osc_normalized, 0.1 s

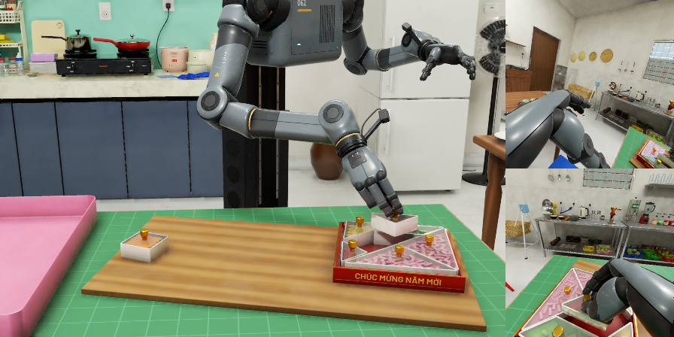R 626 -358 116, 44 30 -85, 59 -81 3, 7, tips 16 34 123, 25 59 125, 6 56 124, -14 42 56. L 455 155 325, 37 -75 -55, -93 -26 -27, 96, tips 17 13 122, 29 -106 123, 6 -107 125, -18 -107 121. Base. Camera 1197 -1322 512, -68 68 -28, 71 71 -1

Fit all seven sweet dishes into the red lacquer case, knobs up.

[0.002, 0.005, -0.046, 0.000, 0.000, 0.000, 1.00, 0.000, 0.000, 0.000, 0.000, 0.000, 0.000, 0.000, 0.000, 0.000, 0.000, 0.000, 0.000, 0.000, 0.000, 0.000, 0.000, 0.000, 0.000, -1.00, 0.000, 0.000, 0.000, 0.000, 0.000, 0.000, 0.000, 0.000, 0.000, 0.000, 0.000, 0.000, 0.000, 0.000, 0.000]
